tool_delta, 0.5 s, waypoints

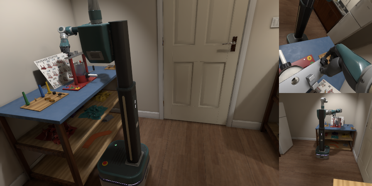R -648 289 1484, -1 100 -1, 28 0 -96, 24, tips 15 20 124, 15 74 125, 6 43 74, -10 40 66, -22 39 59. Base. Camera 1349, -3 43 90, 100 7 0

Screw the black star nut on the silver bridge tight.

R500500499500501436489t500508500i500493500m500500500r500500500l500500500 B500500500
